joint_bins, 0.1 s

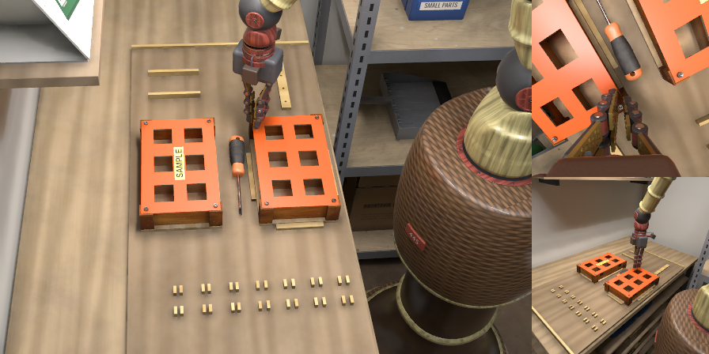R joints 45 12 35 98 0 34 -85, 390 -363 88, -1 0 -100, 64 -77 -1, 8. Torso joints 296. Base. Camera 978 623 1208, -35 -55 -75, -87 48 5

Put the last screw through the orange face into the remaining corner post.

128 129 128 127 128 128 173 0 128 128 128 128
